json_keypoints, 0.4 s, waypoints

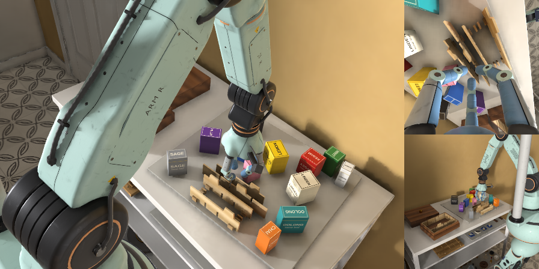R 420 47 105, 1 1 -100, -53 85 0, 19, tips 0 -17 146, 15 8 147, -16 9 146. Base. Camera -77 -302 824, 51 49 -71, 73 -68 5
{"arm": {"points": [418.4, 46.3, 225.3, 430.1, 30.8, 105.3, 409.3, 63.9, 105.3], "thumb": [0.0, -17.4, 146.4], "index": [15.0, 8.5, 146.5], "middle": [-15.7, 8.9, 146.4]}, "base": [0.0, 0.0, 0.000]}

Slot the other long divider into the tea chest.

{"arm": {"points": [422.2, 24.4, 209.2, 434.1, 8.6, 89.3, 411.7, 40.5, 89.2], "thumb": [0.0, -17.5, 146.4], "index": [14.5, 7.8, 146.2], "middle": [-15.6, 8.7, 146.5]}}
